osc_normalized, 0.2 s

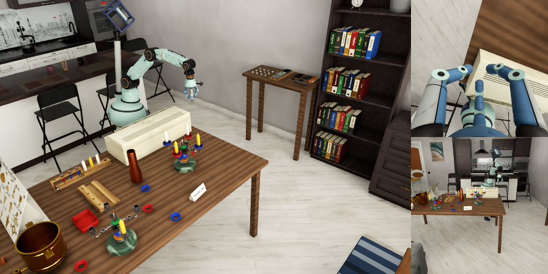R 298 -530 305, 0 -1 -100, -99 -16 0, 30, tips 0 -23 146, 20 11 146, -20 11 146. Base. Camera -540 -2483 1230, 37 77 -52, 89 -46 -6

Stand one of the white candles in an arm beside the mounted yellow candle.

[0.000, 0.000, 0.000, 0.000, 0.000, 0.000, 0.58, 0.000, 0.000, 0.000, 0.000, 0.000, 0.000, 0.000, 0.000, 0.000, -0.360, -0.077, -0.170]
